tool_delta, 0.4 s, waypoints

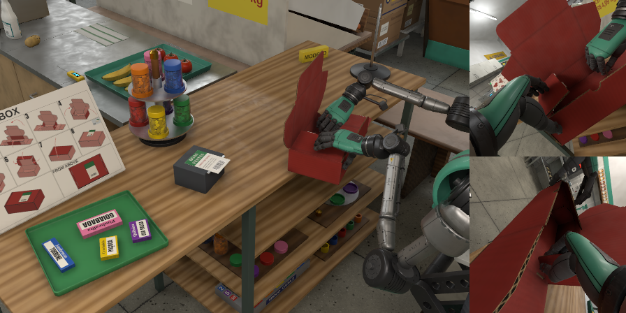R 307 911 1409, -44 89 10, -44 -13 -89, 0, tips 17 32 123, 20 47 125, 5 42 123, -11 43 119, -28 49 109. L 286 845 1206, -35 87 35, 71 49 -51, 82, tips 15 5 125, 21 -90 126, 4 -93 125, -12 -93 121, -28 -94 108. Base. Camera 1820, 0 58 82, 100 1 0

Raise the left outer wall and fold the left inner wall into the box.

R504500509498501500500t504533485i498482491m501491494r500500501l500500500 L500501503499498501483t501495501i500504500m500502500r500506500l500505501 B500500500
